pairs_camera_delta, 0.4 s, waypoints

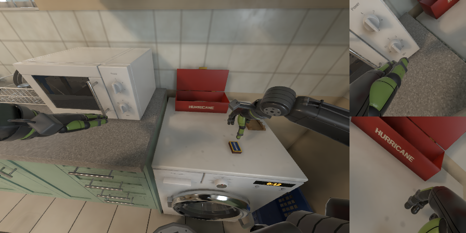R 266 55 518, -1 81 59, 5 -59 81, 74, tips 15 2 124, 24 92 125, 7 91 125, -10 40 66, -21 39 59. L -265 82 351, 0 77 64, -10 63 -77, 30, tips 56 -104 74, 27 -144 97, 4 -153 102, -17 -145 98, -40 -123 86. Base. Camera 1307, 0 -77 -64

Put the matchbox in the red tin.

R: position x=+12 y=+39 z=-23 rotation rx=-0.5 ry=+0.0 rz=-0.1 grip=+1 thumb thumb_x=+0 thumb_y=+0 thumb_z=+0 index index_x=+0 index_y=+0 index_z=+0 middle middle_x=+0 middle_y=+0 middle_z=+0 ring ring_x=+0 ring_y=+0 ring_z=+0 little little_x=+0 little_y=+0 little_z=-1 | L: position x=+0 y=+0 z=-1 rotation rx=+0.0 ry=+0.0 rz=+0.0 grip=-1 thumb thumb_x=+0 thumb_y=+0 thumb_z=+0 middle middle_x=+0 middle_y=+0 middle_z=-1 ring ring_x=+0 ring_y=+0 ring_z=+0 | base forward=+0 left=+0 turn_left=+0.0
